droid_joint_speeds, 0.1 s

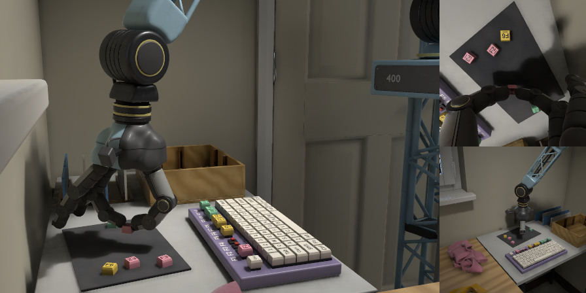R joints 16 55 13 93 -25 32 59, 790 -100 39, 6 -6 -100, 68 -73 8, 10, tips 0 -18 158, 30 109 169, 0 15 160, -30 109 168. Torso joints 534. Base. Camera 1053 587 306, -53 -82 -18, -84 54 0

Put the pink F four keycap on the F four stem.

[0.00, -0.02, 0.00, 0.01, 0.01, 0.01, -0.01, 1.00, 0.000, 0.000, 0.000, 0.000, -0.028, 0.015, 0.000, 0.000, 0.000, 0.000, -0.028, 0.015, -0.001, 0.000, 0.000, 0.00]
